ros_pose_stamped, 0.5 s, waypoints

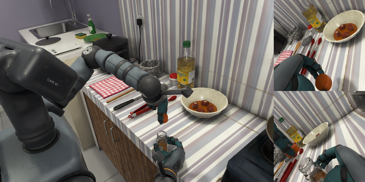R 398 -11 56, 22 94 -26, 97 -23 0, 36, tips 16 21 124, 24 72 125, 7 72 125, -10 41 58, -21 40 53. L 435 35 134, 1 1 -100, -73 -68 -1, 30, tips 15 -25 124, 24 -71 125, 6 -69 125, -10 -41 58, -21 -40 53. Camera 69 -412 612, 44 73 -53, 81 -57 -10
right_pose: {position: {x: 0.3976, y: -0.0112, z: 0.0564}, orientation: {x: -0.620, y: -0.495, z: -0.477, w: 0.377}}
right_gripper: {position: 0.0357}
right_thumb: {thumb_x: 0.0157, thumb_y: 0.0209, thumb_z: 0.1245}
right_index: {index_x: 0.0237, index_y: 0.0717, index_z: 0.1254}
right_middle: {middle_x: 0.0068, middle_y: 0.0716, middle_z: 0.1246}
right_ring: {ring_x: -0.0098, ring_y: 0.0408, ring_z: 0.0579}
right_little: {little_x: -0.0215, little_y: 0.0401, little_z: 0.0528}
left_pose: {position: {x: 0.4350, y: 0.0350, z: 0.1340}, orientation: {x: -0.918, y: 0.397, z: -0.001, w: 0.005}}
left_gripper: {position: 0.0301}
left_thumb: {thumb_x: 0.0150, thumb_y: -0.0248, thumb_z: 0.1241}
left_index: {index_x: 0.0242, index_y: -0.0710, index_z: 0.1250}
left_middle: {middle_x: 0.0063, middle_y: -0.0687, middle_z: 0.1249}
left_ring: {ring_x: -0.0097, ring_y: -0.0409, ring_z: 0.0576}
left_little: {little_x: -0.0213, little_y: -0.0401, little_z: 0.0525}

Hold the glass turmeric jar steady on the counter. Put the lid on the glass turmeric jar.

right_pose: {position: {x: 0.3975, y: -0.0112, z: 0.0556}, orientation: {x: -0.621, y: -0.495, z: -0.477, w: 0.377}}
right_gripper: {position: 0.0210}
right_thumb: {thumb_x: 0.0195, thumb_y: 0.0620, thumb_z: 0.1082}
right_index: {index_x: 0.0214, index_y: 0.0494, index_z: 0.1191}
right_middle: {middle_x: 0.0058, middle_y: 0.0523, middle_z: 0.1176}
right_ring: {ring_x: -0.0098, ring_y: 0.0422, ring_z: 0.0564}
right_little: {little_x: -0.0215, little_y: 0.0411, little_z: 0.0516}
left_pose: {position: {x: 0.3999, y: -0.0028, z: 0.1322}, orientation: {x: -0.920, y: 0.392, z: 0.003, w: 0.000}}
left_gripper: {position: 0.0151}
left_thumb: {thumb_x: 0.0190, thumb_y: -0.0608, thumb_z: 0.1101}
left_index: {index_x: 0.0220, index_y: -0.0537, index_z: 0.1201}
left_middle: {middle_x: 0.0055, middle_y: -0.0522, middle_z: 0.1184}
left_ring: {ring_x: -0.0107, ring_y: -0.0429, ring_z: 0.0556}
left_little: {little_x: -0.0215, little_y: -0.0419, little_z: 0.0507}
